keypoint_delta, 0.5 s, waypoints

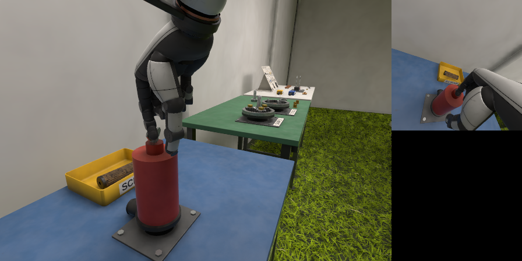R -63 132 367, 0 100 1, -54 -1 84, 37, tips 21 26 176, 21 105 178, 9 62 105, -14 57 94, -30 55 85. Camera 383, 0 31 95, 100 0 0

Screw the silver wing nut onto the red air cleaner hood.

R479501526504500496499500503t500500500i500504500m500500500r500500500l500501500
